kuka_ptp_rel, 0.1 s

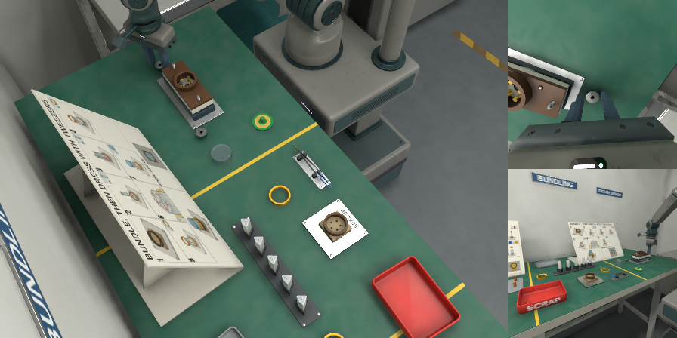R joints -5 13 -24 119 7 48 -50, 448 -115 31, 0 0 -100, 46 -89 0, 32. Torso joints 345. Camera 697 757 980, -25 -44 -86, -83 56 -5

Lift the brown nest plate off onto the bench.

PTP_REL {A1 -1.88, A2 -1.63, A3 -1.14, A4 -0.85, A5 -0.80, A6 2.36, A7 10.14}
